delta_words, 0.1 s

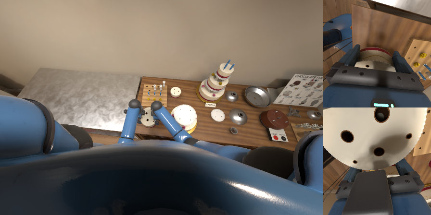R -32 851 303, 0 100 0, 8 0 100, 94. L -174 849 315, 0 100 0, 8 0 100, 94. Base. Camera 980, 0 90 43, 100 0 0

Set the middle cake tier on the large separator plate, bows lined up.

R right 17 up 33 near 1 cw 5 tipleft 1 close 1 L right 37 up 31 away 7 cw 5 tipright 1 close 1 B500500500
